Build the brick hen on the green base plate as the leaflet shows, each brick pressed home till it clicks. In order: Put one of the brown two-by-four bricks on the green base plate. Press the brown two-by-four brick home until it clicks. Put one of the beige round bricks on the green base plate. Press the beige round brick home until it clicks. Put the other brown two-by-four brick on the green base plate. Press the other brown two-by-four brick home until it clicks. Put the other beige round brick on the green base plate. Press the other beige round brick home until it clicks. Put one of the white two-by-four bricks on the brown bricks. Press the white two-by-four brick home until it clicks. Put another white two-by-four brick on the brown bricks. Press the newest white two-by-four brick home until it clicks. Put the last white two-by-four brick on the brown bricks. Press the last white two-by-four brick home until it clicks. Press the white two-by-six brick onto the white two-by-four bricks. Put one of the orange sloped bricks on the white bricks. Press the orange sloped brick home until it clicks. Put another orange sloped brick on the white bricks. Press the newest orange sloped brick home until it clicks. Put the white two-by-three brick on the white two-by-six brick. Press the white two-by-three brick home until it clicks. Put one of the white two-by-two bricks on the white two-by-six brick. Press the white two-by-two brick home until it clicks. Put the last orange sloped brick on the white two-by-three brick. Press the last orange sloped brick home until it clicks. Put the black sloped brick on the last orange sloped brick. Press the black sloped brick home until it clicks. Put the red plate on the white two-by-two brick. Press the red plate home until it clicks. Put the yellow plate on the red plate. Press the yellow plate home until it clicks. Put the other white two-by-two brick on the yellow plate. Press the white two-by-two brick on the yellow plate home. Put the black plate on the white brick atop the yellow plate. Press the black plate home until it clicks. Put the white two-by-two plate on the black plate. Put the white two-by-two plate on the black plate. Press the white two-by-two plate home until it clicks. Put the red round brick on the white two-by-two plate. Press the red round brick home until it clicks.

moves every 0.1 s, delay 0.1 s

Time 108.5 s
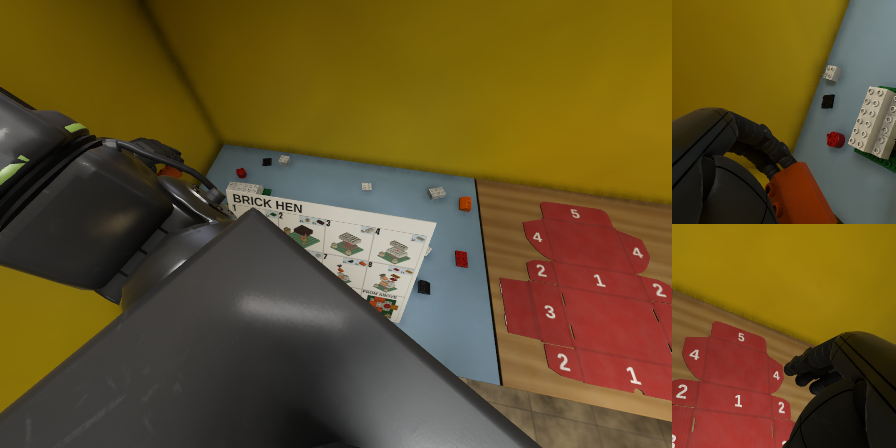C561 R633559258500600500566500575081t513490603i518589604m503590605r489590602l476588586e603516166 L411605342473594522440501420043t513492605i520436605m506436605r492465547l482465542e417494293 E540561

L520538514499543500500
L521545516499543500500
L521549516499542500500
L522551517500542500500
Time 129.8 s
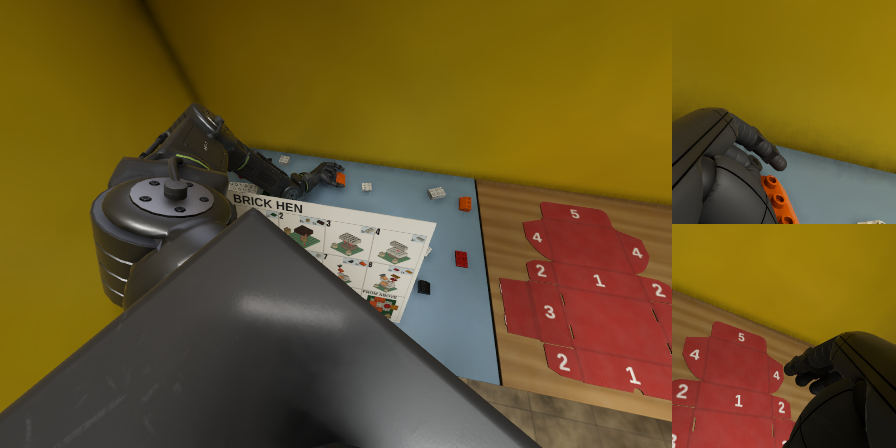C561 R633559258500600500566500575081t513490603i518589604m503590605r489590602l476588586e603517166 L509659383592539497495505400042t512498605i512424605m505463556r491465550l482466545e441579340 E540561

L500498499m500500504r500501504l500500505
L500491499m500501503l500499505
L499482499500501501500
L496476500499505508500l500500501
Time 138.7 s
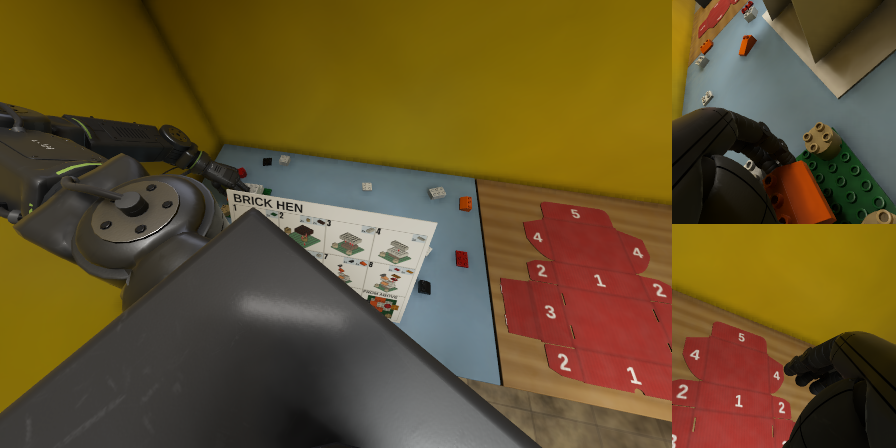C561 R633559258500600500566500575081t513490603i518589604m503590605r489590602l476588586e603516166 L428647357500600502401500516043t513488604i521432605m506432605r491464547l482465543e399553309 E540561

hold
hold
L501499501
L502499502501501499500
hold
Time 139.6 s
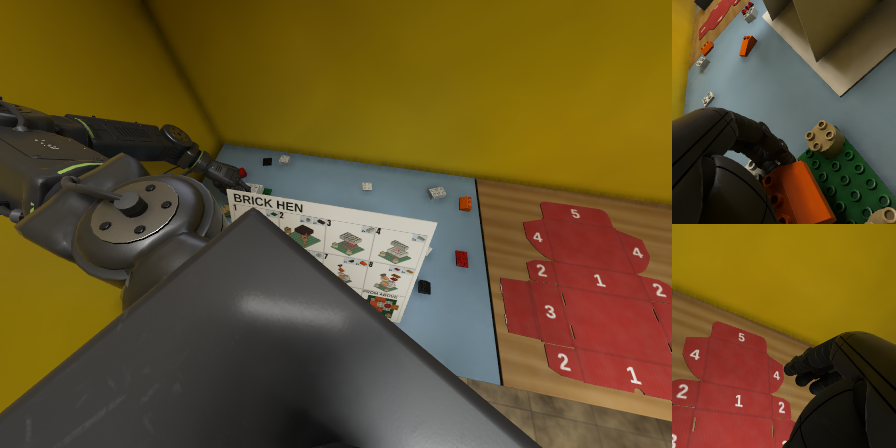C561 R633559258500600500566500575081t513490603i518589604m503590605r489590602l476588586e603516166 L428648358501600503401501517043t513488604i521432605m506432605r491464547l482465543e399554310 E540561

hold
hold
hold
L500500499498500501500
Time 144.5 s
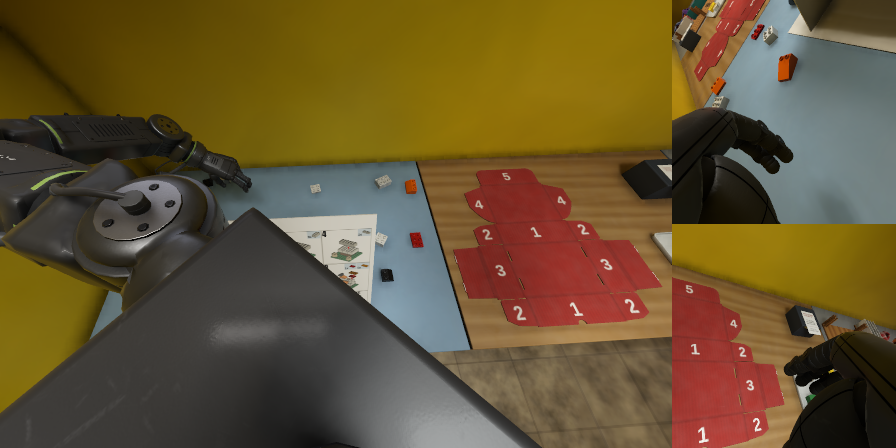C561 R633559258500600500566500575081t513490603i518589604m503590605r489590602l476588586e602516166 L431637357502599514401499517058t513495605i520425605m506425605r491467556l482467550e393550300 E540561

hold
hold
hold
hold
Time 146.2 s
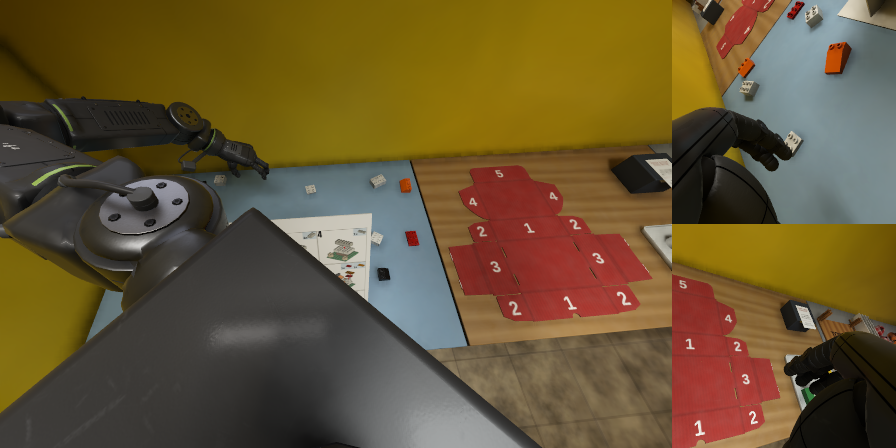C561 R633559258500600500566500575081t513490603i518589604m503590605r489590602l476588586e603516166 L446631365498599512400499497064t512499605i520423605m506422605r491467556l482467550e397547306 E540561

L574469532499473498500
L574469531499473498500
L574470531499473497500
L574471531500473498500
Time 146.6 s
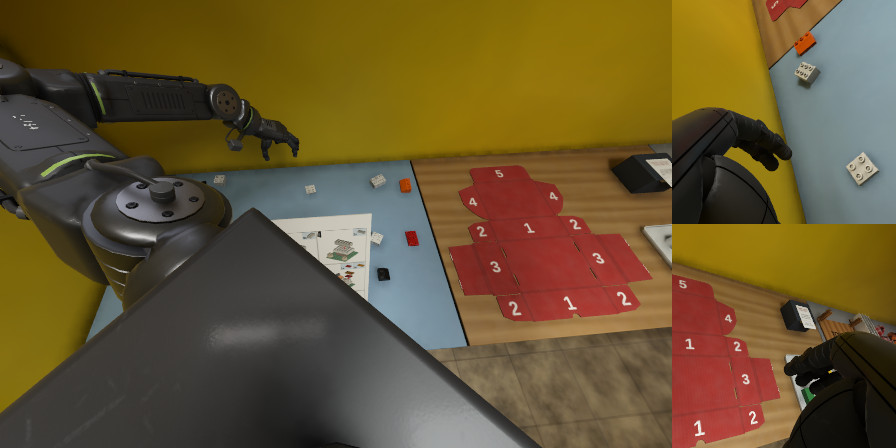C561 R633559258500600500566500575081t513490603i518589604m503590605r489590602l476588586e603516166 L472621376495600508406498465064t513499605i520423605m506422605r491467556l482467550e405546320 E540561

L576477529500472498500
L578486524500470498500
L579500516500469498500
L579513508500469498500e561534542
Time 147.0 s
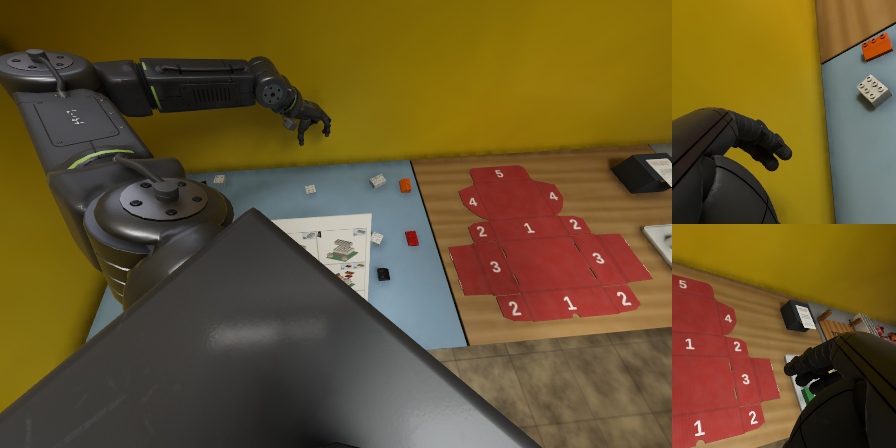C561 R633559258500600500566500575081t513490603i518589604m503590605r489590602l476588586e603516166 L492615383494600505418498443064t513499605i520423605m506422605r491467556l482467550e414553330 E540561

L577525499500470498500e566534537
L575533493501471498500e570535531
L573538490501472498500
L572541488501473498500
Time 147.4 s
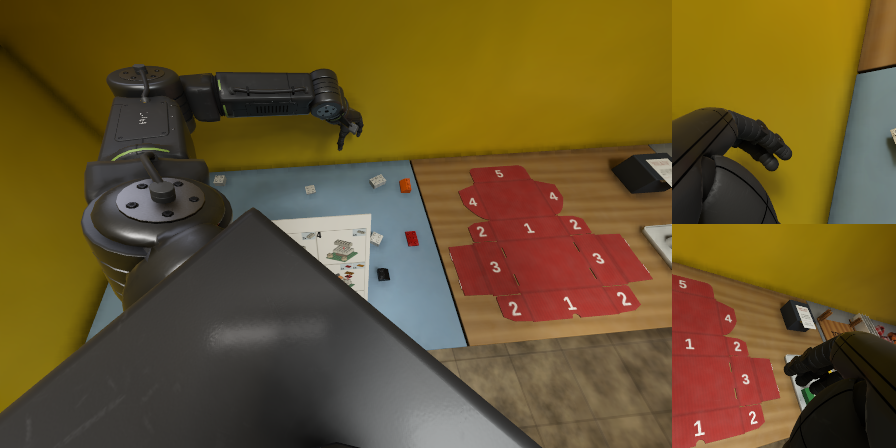C561 R633559258500600500566500575081t513490603i518589604m503590605r489590602l476588586e603516166 L519623384495600501444498417064t513499605i520423605m506422605r491467556l482467550e439567344 E540561

L571542487501473498500
L571542487501473498500
L571542486501473498500
L569541486501473498500e592531484
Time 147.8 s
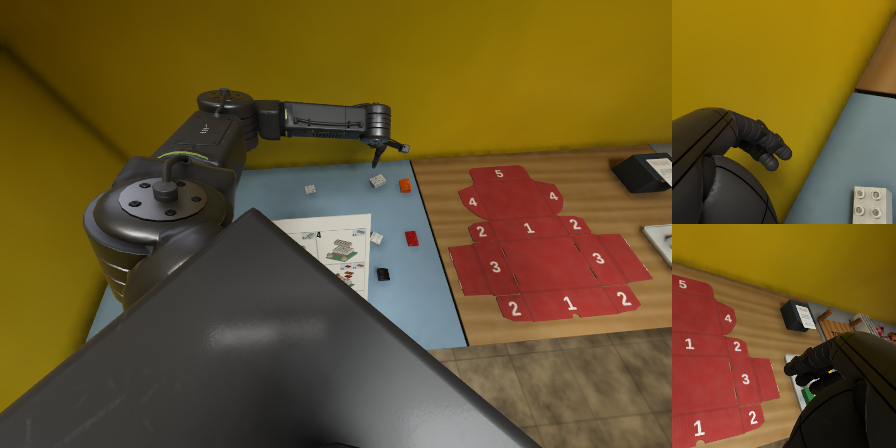C561 R633559258500600500566500575081t513490603i518589604m503590605r489590602l476588586e603516166 L539634381497600500466499406064t513499605i520423605m506422605r491467556l482467550e458576346 E540561

L562537487501476498500
L552531489501480499500
L534520492501487499500
L517511495
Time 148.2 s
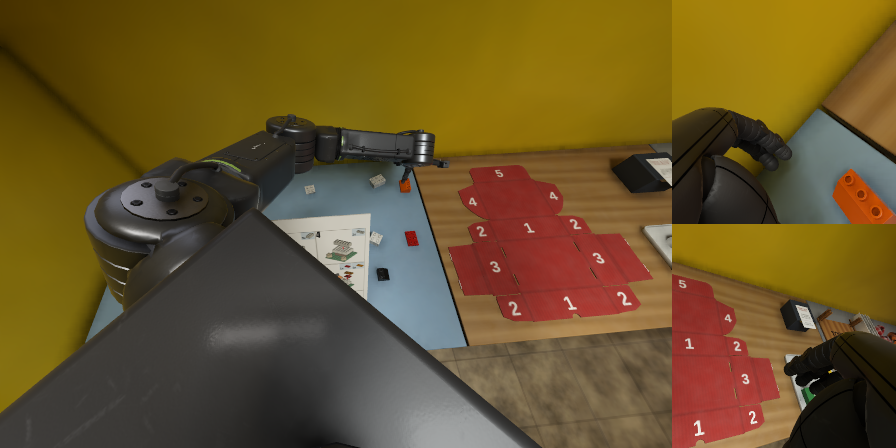C561 R633559258500600500566500575081t513490603i518589604m503590605r489590602l476588586e602516166 L561648376500600499495499400064t513499605i520423605m506422605r491467556l482467550e488586338 E540561

L505504498501497500500
hold
hold
hold
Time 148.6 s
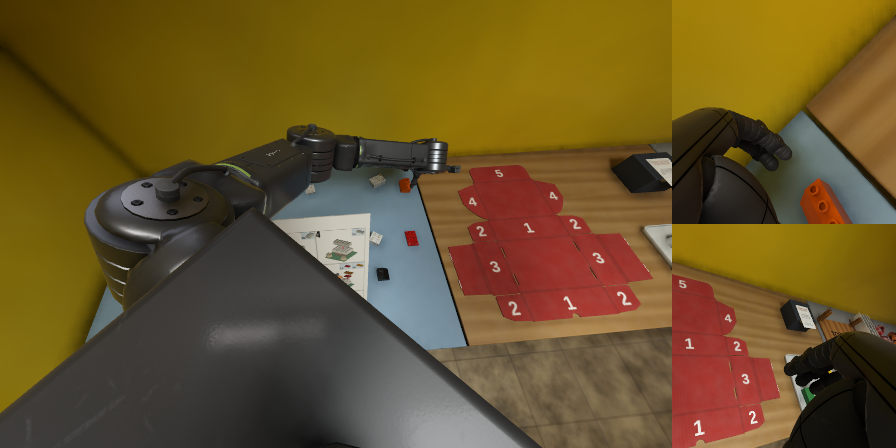C561 R633559258500600500566500575081t513490603i518589604m503590605r489590602l476588586e602516166 L564649375500600500499500400064t513499605i520423605m506422605r491467556l482467550e491586337 E540561

L498510500t500499500i499502500m500503500
L497519500t500496500i499504500m500505500
L495527500i500504500
L495527500i500504500m500505500
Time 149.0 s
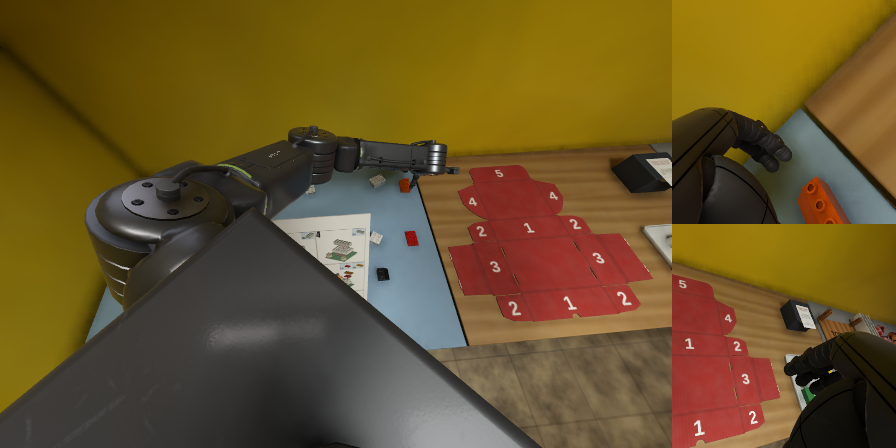C561 R633559258500600500566500575081t513490603i518589604m503590605r489590602l476588586e602516166 L564652376500600500499500400061t513498605i520424605m506425605r491467556l482467550e491587336 E540561

L496523500t500497500i500504500m500505500
L497516500t500497500i500504500m500505500
Lt500496500i500505500m500505500
L499504499i500505500m500505500
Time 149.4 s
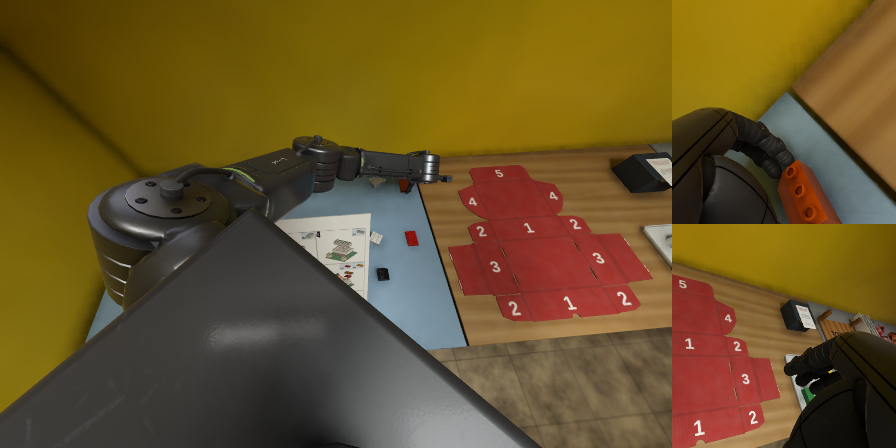C561 R633559258500600500566500575081t513490603i518589604m503590605r489590602l476588586e602516166 L563660376500600500499500400052t513494605i520429605m506431605r491467556l482467550e493591334 E540561

Lt500496500i500505500m500505500
Li500505500m499500500
Lt500501500i500501500m499500500
Lt500496500i500502500m500503500r500500499
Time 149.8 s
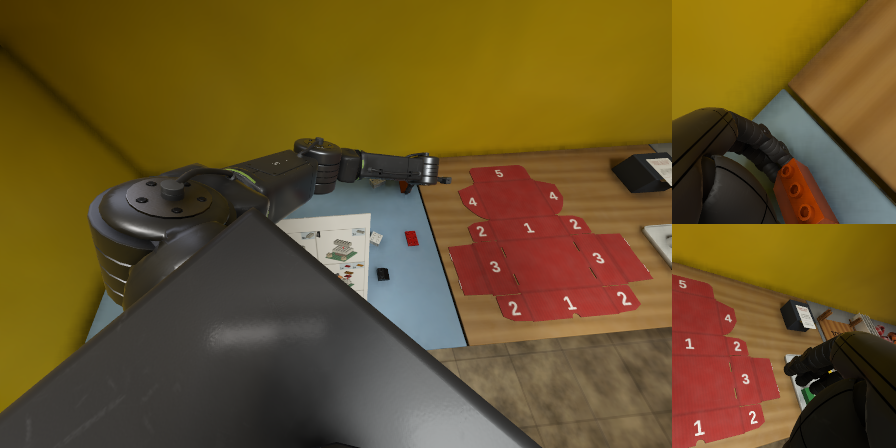C561 R633559258500600500566500575081t513490603i518589604m503590605r489590602l476588586e602516166 L563661376500600500499500400046t513492605i520434606m505434605r491467556l482467550e493591333 E540561

Lt500491499i500504499m500505499r500500498l500499498
Lt501487499i499506499m500506499r500500497l501500498
Ll501499498
Lt501487498i499507499m500507498r500500498l501499498
L498497500r500500498
L498485500r500500498l500500498
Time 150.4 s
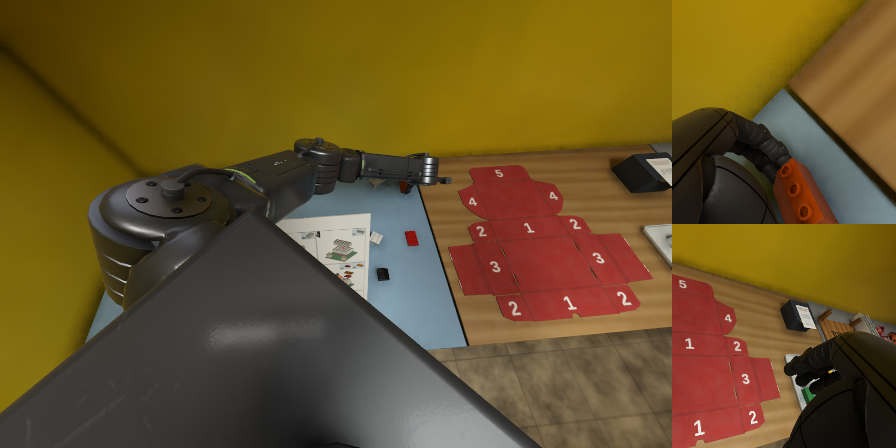C561 R633559258500600500566500575081t513490603i518589604m503590605r489590602l476588586e602516166 L563661376500600500499500400044t513491605i519435605m505435605r491467553l482466547e493591333 E540561

L496470500500501500500e490486513
L481455503500507500500t500487499r500500498l500500498
L463447506500515501500
L444446509500521502500r500499498l500499498
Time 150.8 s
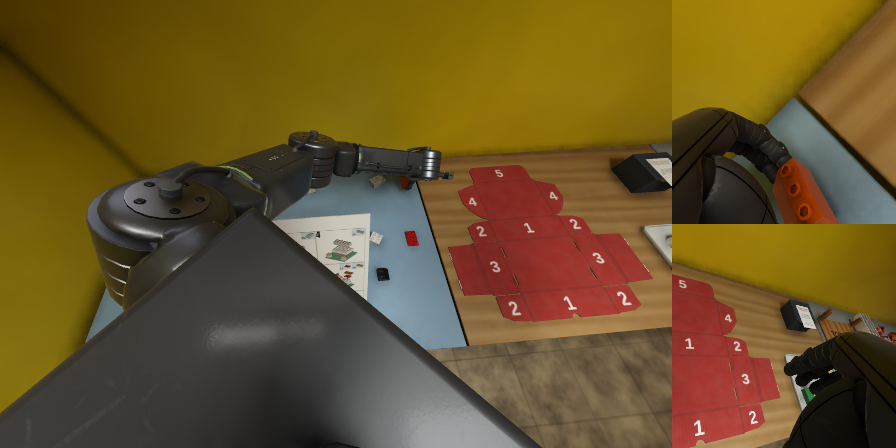C561 R633559258500600500566500575081t513490603i518589604m503590605r489590602l476588586e602516166 L561652376500600501496501400043t513491604i519435605m505435605r492467550l482466545e484586339 E540561

L433448511500525502500
L428452511500526503500
L426454511500527503500r500499499
L426455510500528503500
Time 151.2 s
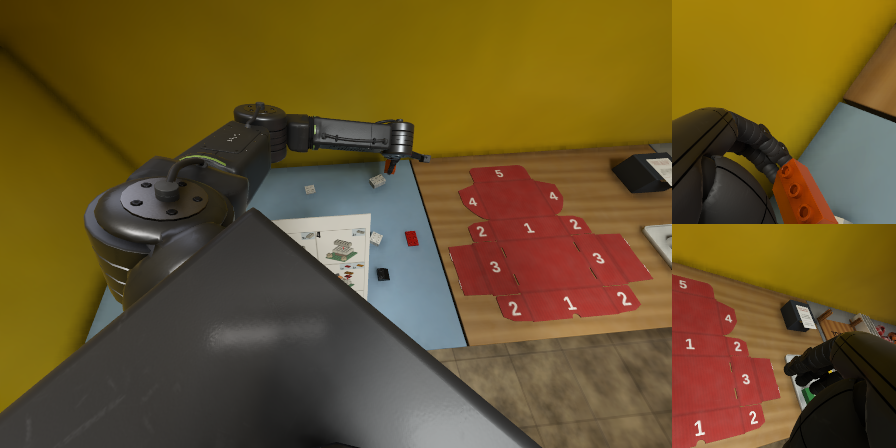C561 R633559258500600500566500575081t513490603i518589604m503590605r489590602l476588586e603516166 L542636380498600501470501405043t512491604i519435605m505436605r492466549l482465543e458576345 E540561

L425456510500528502500
L423459508501529502500
L421463505501529502500t501487499i500506499r500499499
L419470500501530502500
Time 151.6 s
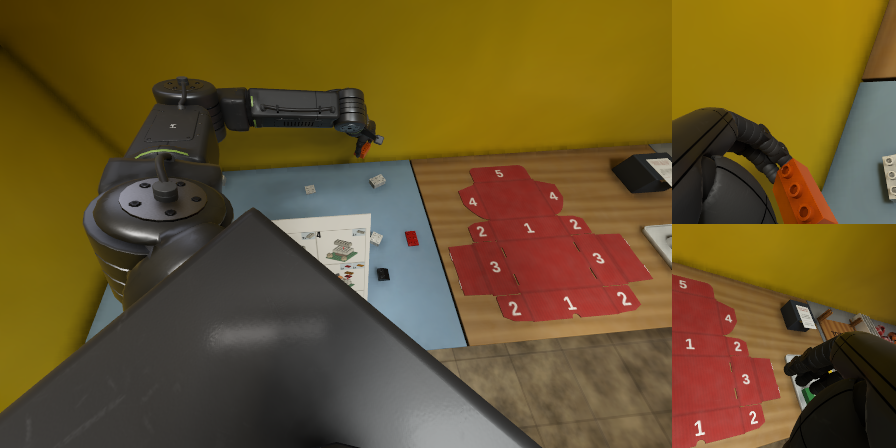C561 R633559258500600500566500575081t513490603i518589604m503590605r489590602l476588586e603516166 L518623383496600503443500418043t512491604i520435605m505436605r492465548l482465543e432564341 E540561

L417477495501529502500
L416486489501527501500
L416494484501524500500
L417503480500520499500e454468451
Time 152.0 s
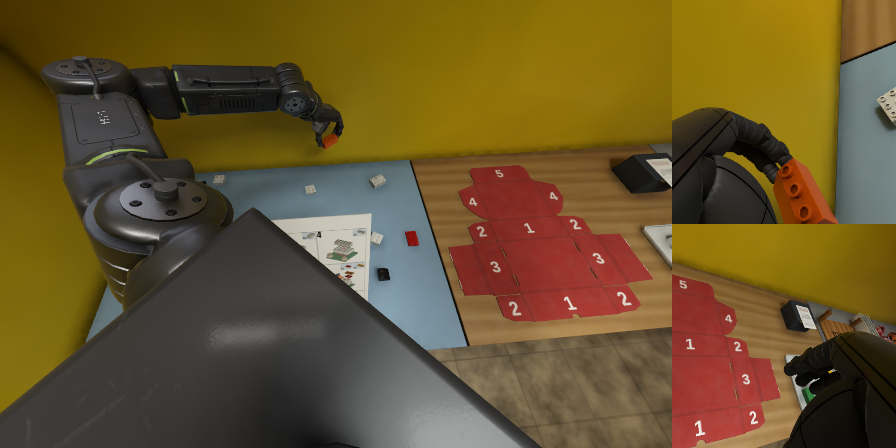C561 R633559258500600500566500575081t513490603i518589604m503590605r489590602l476588586e603516166 L493617382495600505420499439043t513491604i520436605m505436605r492464547l482465543e412552328 E540561

L417509476500517499500e463471452
L418513474499514499500e469478454
L419516473499512499500e472484453
L419518472498511499500
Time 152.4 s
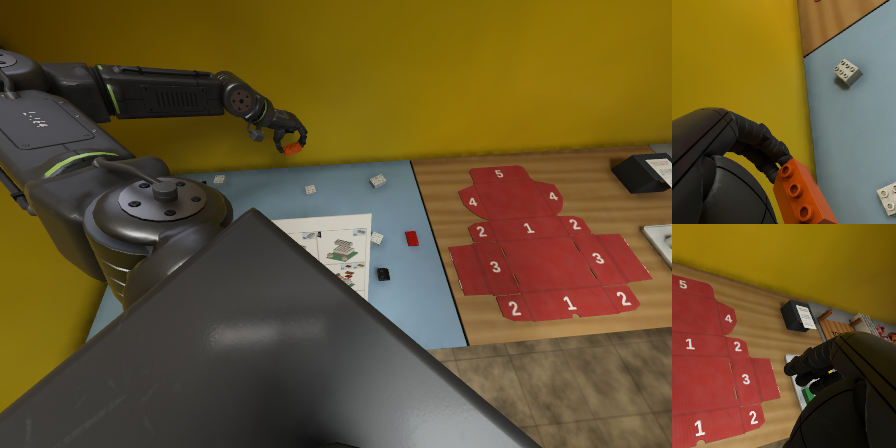C561 R633559258500600500566500575081t513490603i518589604m503590605r489590602l476588586e603516166 L471619376497600506411500454043t513491604i520436605m505436605r492464547l482465543e403545317 E540561

L420519472498510499500
L420519471498510499500
L421519470498511499500
L421519469498511499500
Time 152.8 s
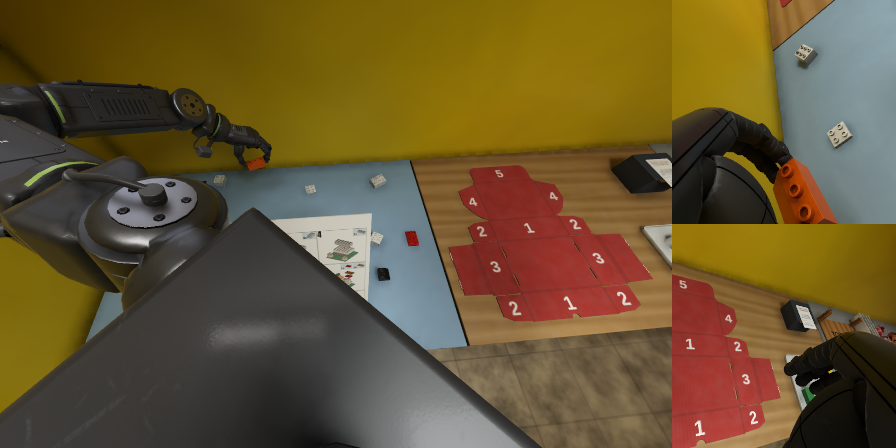C561 R633559258500600500566500575081t513490603i518589604m503590605r489590602l476588586e603516166 L446625368498600504406499465043t513491604i520436605m505436605r492464547l482465543e396544303 E540561

L421519470498511499500
L421519470498511499500
L421519470498511500500
L421519470498511500500t502486499
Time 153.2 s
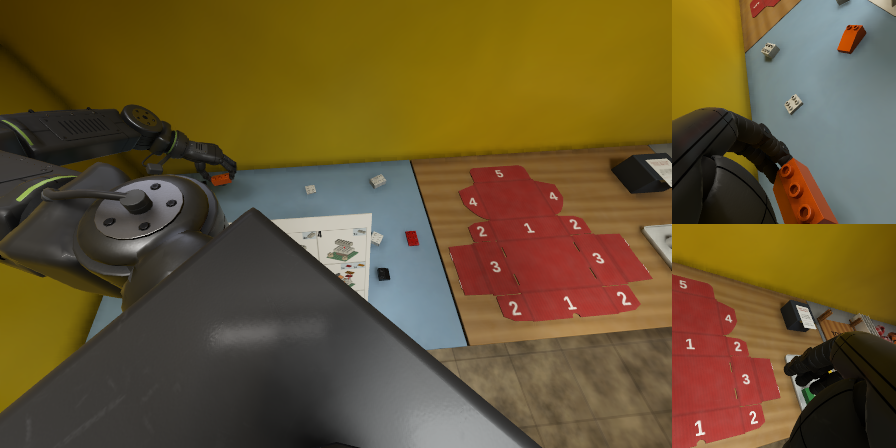C561 R633559258500600500566500575081t513490603i518589604m503590605r489590602l476588586e603516166 L418631359500600502403501478043t513491604i520436605m505436605r492464547l482465543e392550292 E540561

L423519470498511501500
L431517473498509501500
L442516477498508501500
L461519482
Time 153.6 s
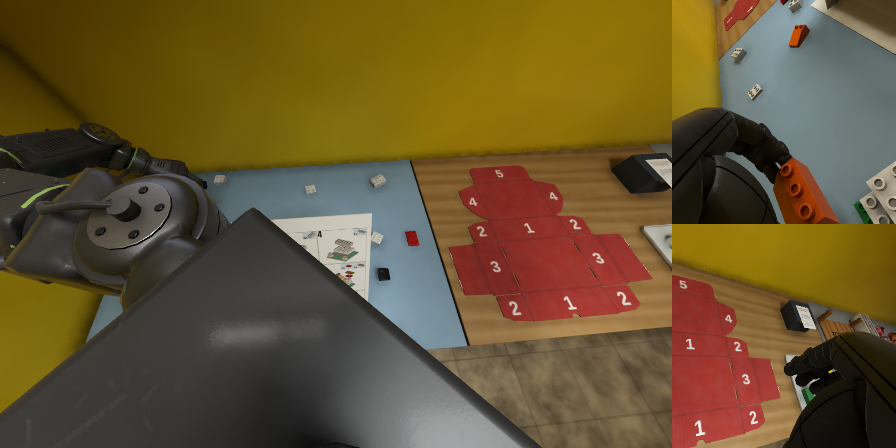C561 R633559258500600500566500575081t513490603i518589604m503590605r489590602l476588586e603516166 L395637350501600501401501488043t514491604i520435605m505436605r492464547l482465543e392557291 E540561

L479523487
L492524491
L498521494
L500514496
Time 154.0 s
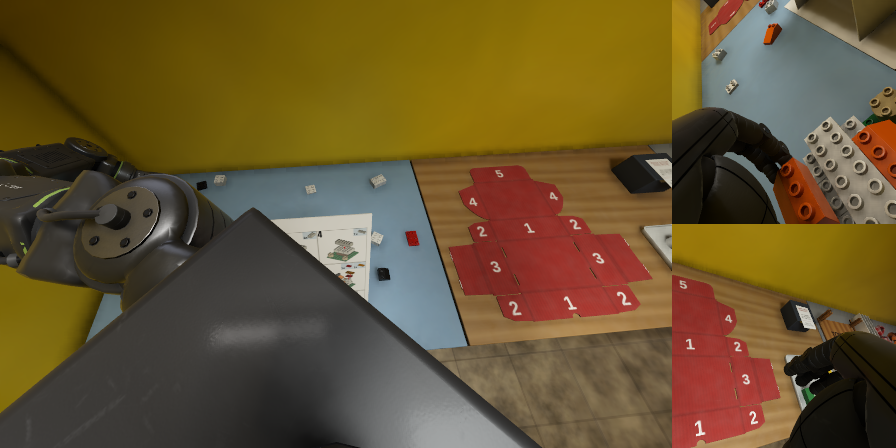C561 R633559258500600500566500575081t513490603i518589604m503590605r489590602l476588586e603516166 L388643346501600500400501492043t514491604i520435605m505436605r492464547l482465543e393561293 E540561

hold
hold
hold
hold
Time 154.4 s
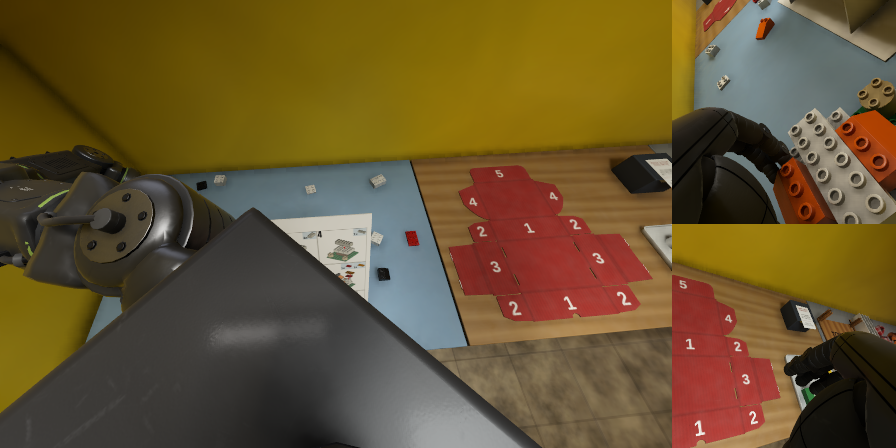C561 R633559258500600500566500575081t513490603i518589604m503590605r489590602l476588586e603516166 L388647345500600500400500492043t514491604i520435605m505436605r492464547l482465543e393563293 E540561

hold
Lt500487499
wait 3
L501499498500501500500
L502499497500502500500
hold
L501500498
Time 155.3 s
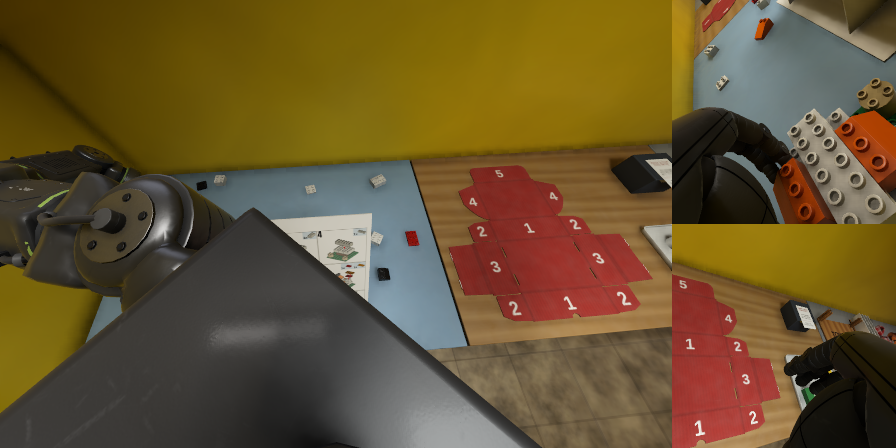C561 R633559258500600500566500575081t513490603i518589604m503590605r489590602l476588586e603516166 L388647345500600500400500493043t513491604i520435605m505436605r492464547l482465543e393563293 E540561

L500503499500501500500
L500505499
hold
L500503500
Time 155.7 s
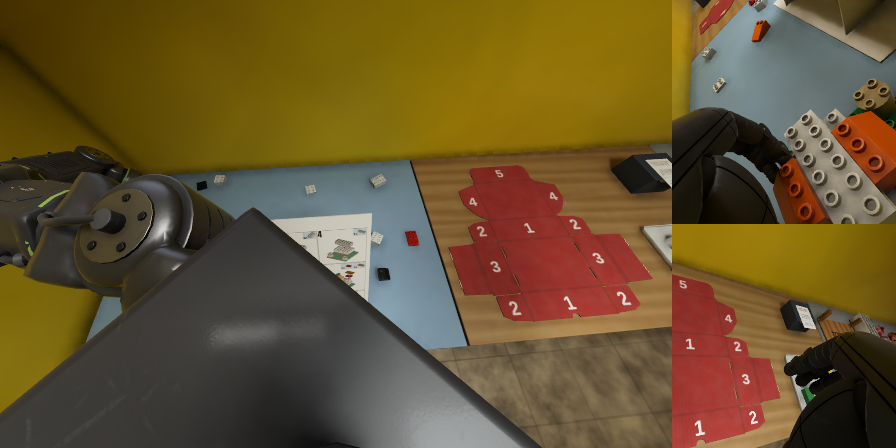C561 R633559258500600500566500575081t513490603i518589604m503590605r489590602l476588586e603516166 L388648345500600499400500494043t513491604i520435605m505436605r492464547l482465543e393564293 E540561

L500501499
hold
hold
L500501498503500501500
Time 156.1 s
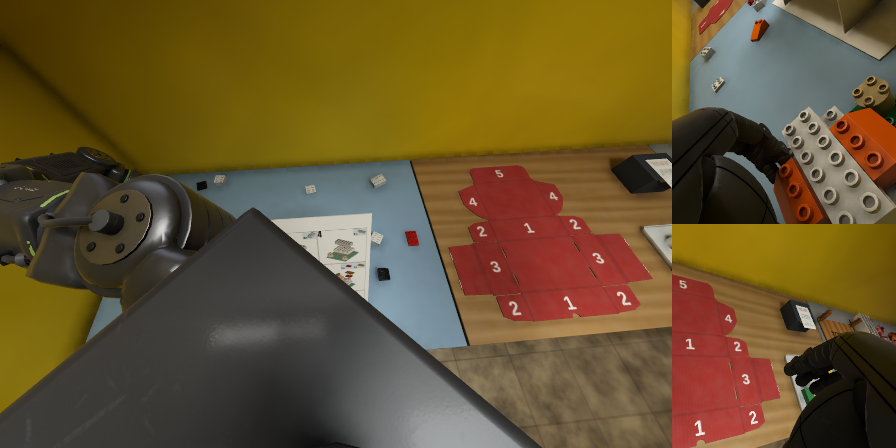C561 R633559258500600500566500575081t513490603i518589604m503590605r489590602l476588586e603516166 L388648345500600500400500494043t513491604i520436605m505436605r492464547l482465543e394564294 E540561

L500501498506500501500
L500501498506500501500
hold
hold
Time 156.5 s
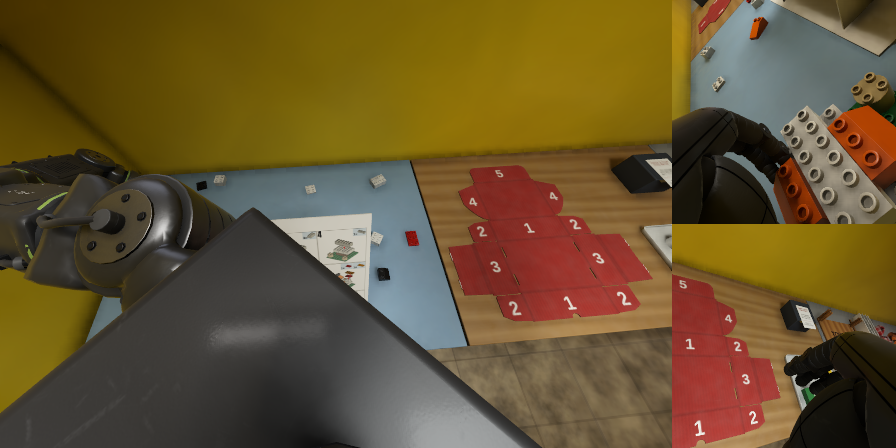C561 R633559258500600500566500575081t513490603i518589604m503590605r489590602l476588586e603516166 L388649345499600504400499494043t513491604i520436605m505436605r492464547l482465543e393564291 E540561

L500501499
hold
hold
L501501499501500500500
L501501499502500500500
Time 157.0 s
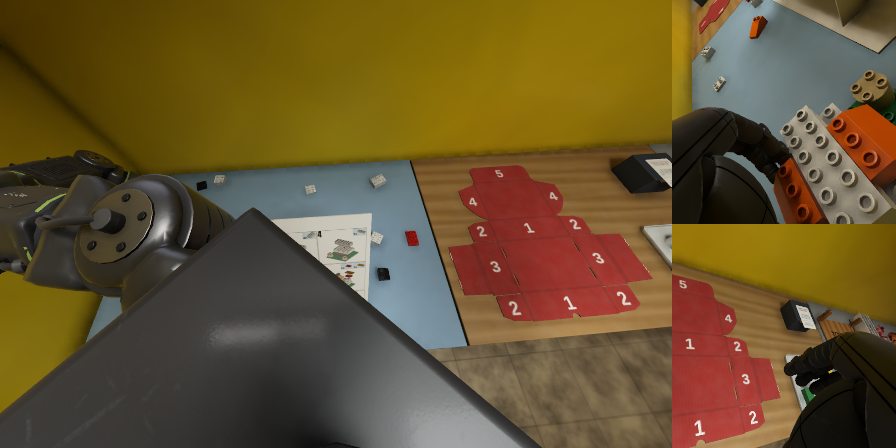C561 R633559258500600500566500575081t513490603i518589604m503590605r489590602l476588586e603516166 L388649345499600505400499494043t513491604i520436605m505436605r492464547l482465543e393564291 E540561

hold
hold
hold
Lt500490499i500504500m500504499
L500500499t500497500i500501500m500502500
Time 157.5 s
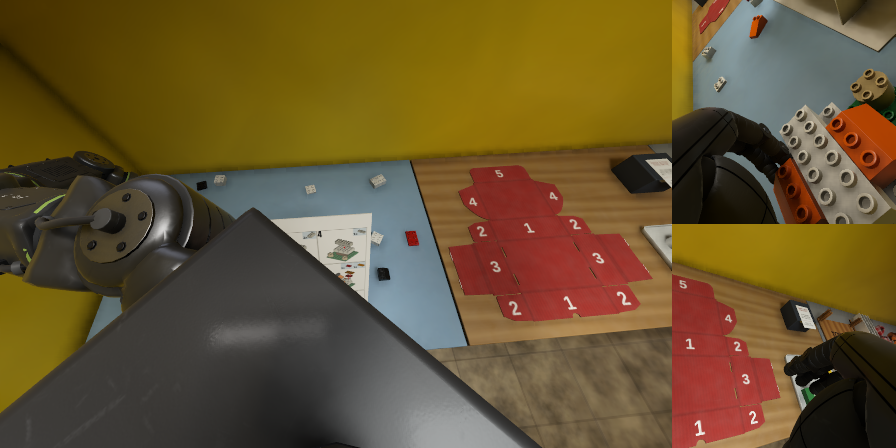C561 R633559258500600500566500575081t513490603i518589604m503590605r489590602l476588586e603516166 L388649345499600507400499494045t513492604i520435605m505436605r492464547l482465543e392564290 E540561

L500499499t500501500i500499500m500499500
L500496499t500501500i500499500m500499500
L500483499t500502500i500498500m500498500
L502470499t500502500i500498500m500498500
L509472499495500499500t500505500i500493500m500493500r500501501l500500501
L516483499489500499500t500503500i500493500m500492500r500501504l500501503
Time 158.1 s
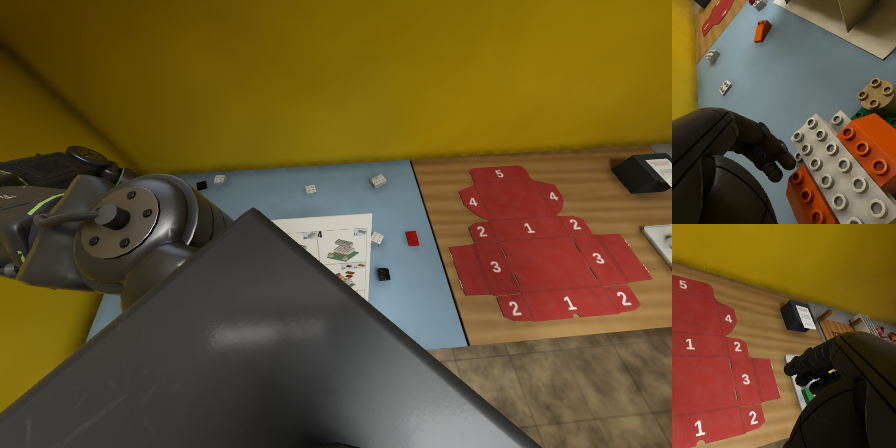C561 R633559258500600500566500575081t513490603i518589604m503590605r489590602l476588586e603516166 L388643345499600507400499494049t513495604i520433605m505433605r492464547l482465543e392561288 E540561

L522494499485500498500t500501500i500494500r500501503
L524501499483500498500r500501506l501501504
L518505499l501501503
L511508498493500499500l501501503
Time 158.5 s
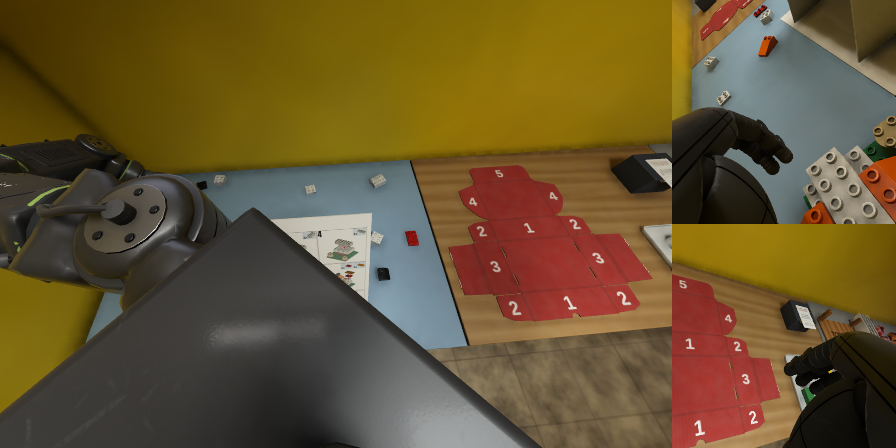C561 R633559258500600500566500575081t513490603i518589604m503590605r489590602l476588586e603516166 L395641344500599490400500494058t513497604i520426605m505426605r492466553l482467548e392557293 E540561

L505513497r500500502
L502516497
L501515497l500500501
L500513497t500498500
